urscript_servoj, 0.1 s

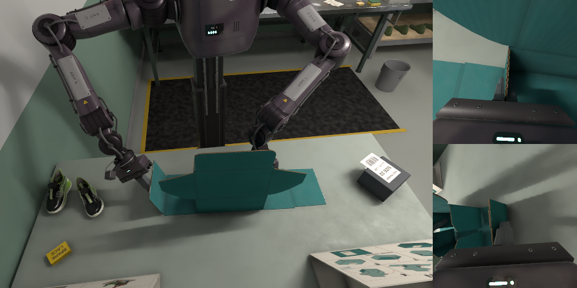R joints 57 83 -95 100 -22 7 121, 462 -361 75, 43 38 -82, -19 -85 -50, 0. L joints 73 16 -108 79 -44 -36 135, 566 5 51, 50 -8 -86, -16 -99 -1, 2. Torso joints 873. Base. Camera 974 -272 839, -63 18 -75, 28 96 -1
servoj([0.9989, 1.4556, -1.6634, 1.7468, -0.3820, 0.1256, 2.1112]) # right
rq_move(255) # right
servoj([1.2719, 0.2754, -1.8763, 1.3819, -0.7644, -0.6223, 2.3540]) # left
rq_move(249) # left
set_torso([0.873])
set_base([0.000, 0.000, 0.0000])

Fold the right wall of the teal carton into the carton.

servoj([0.9724, 1.4178, -1.6729, 1.7196, -0.3478, 0.1146, 2.1106]) # right
rq_move(176) # right
servoj([1.2664, 0.2761, -1.8901, 1.3800, -0.7332, -0.6246, 2.3387]) # left
rq_move(255) # left
set_base([0.000, 0.000, -0.0005])
